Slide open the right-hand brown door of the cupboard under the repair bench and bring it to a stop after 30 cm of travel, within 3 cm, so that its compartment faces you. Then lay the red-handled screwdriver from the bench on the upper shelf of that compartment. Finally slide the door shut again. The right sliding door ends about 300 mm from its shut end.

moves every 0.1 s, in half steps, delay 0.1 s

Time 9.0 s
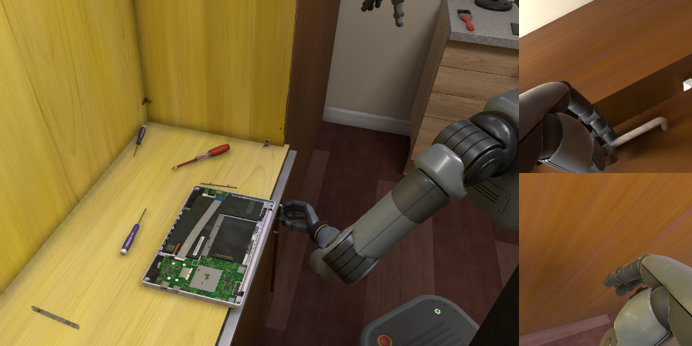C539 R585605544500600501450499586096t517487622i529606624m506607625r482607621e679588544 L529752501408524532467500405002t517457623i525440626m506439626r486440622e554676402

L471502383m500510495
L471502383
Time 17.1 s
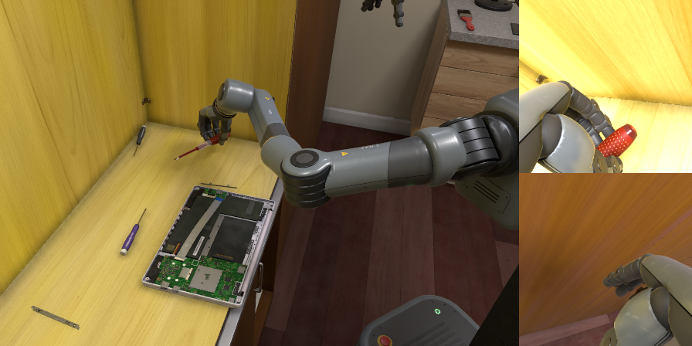C539 R585605544500600501450499586096t517487622i529606624m506607625r482607621e679588544 L480689521498600501557502418018t517470623i525435624m506436625r486439621e530638416

hold
L516490497498498500500
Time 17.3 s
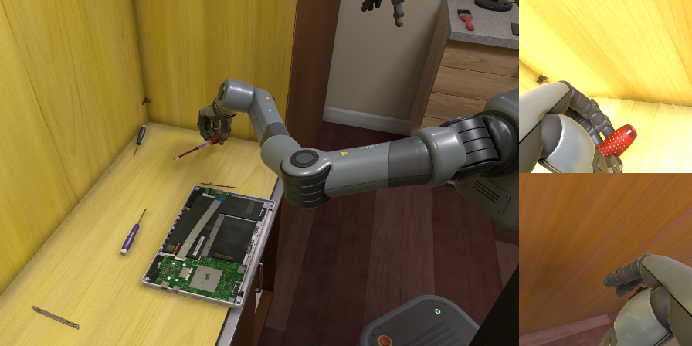C539 R585605544500600501450499586096t517487622i529606624m506607625r482607621e679588544 L480688521498600501557502418018t517470623i525435624m506436625r486439621e530638416

L533480493496494501500
L561476489494490501500
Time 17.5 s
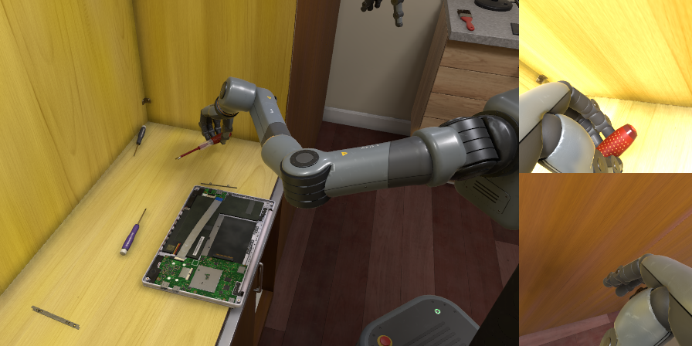C539 R585605544500600501450499587096t517487622i529606624m506607625r482607621e679588544 L482687520497600500558502419018t517470623i525435624m506436625r486439621e530637416

L583478485492486500500
L596482482490484500500
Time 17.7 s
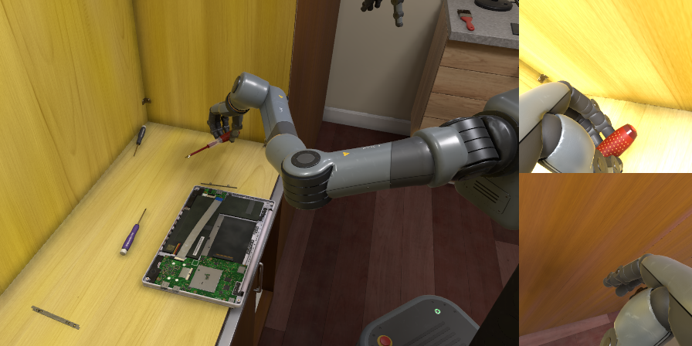C539 R585605544500600501450499587096t517487622i529606624m506607625r482607621e679588544 L492684518497600497563499422018t517470623i525435624m506436625r486439621e530635412

L605488482490482502500e499486488
L608498481491482504500
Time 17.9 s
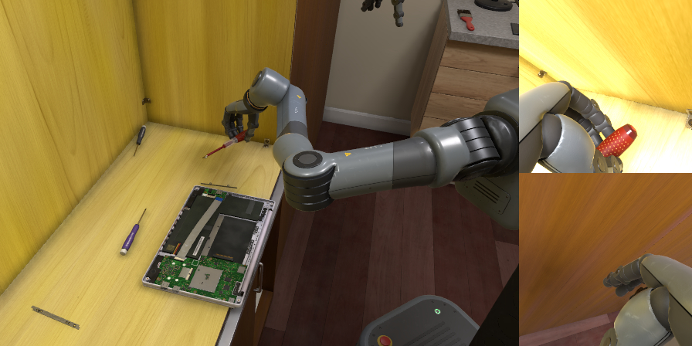C539 R585605544500600501450499587096t517487622i529606624m506607625r482607621e679588544 L503683516497600493568497427018t517470623i525435624m506436625r486439621e530633410

L608506481491482504500
L608518481493482504500
